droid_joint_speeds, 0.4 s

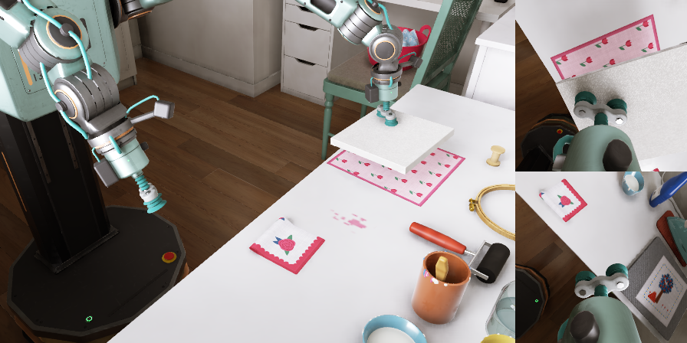R joints 143 6 22 112 17 -4 119, 592 -148 193, 48 9 -87, 81 -44 40, 40. L joints 114 18 -9 58 1 -46 29, 687 488 94, 13 9 -99, 77 -64 5, 0. Torso joints 559. Camera 1056 -464 647, -51 62 -59, 78 63 0

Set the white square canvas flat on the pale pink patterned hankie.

[0.00, 0.01, 0.00, 0.01, 0.00, 0.01, 0.00, 0.00, -0.61, 0.14, 0.18, -0.86, 0.01, -0.52, 0.14, 1.00, 0.001]
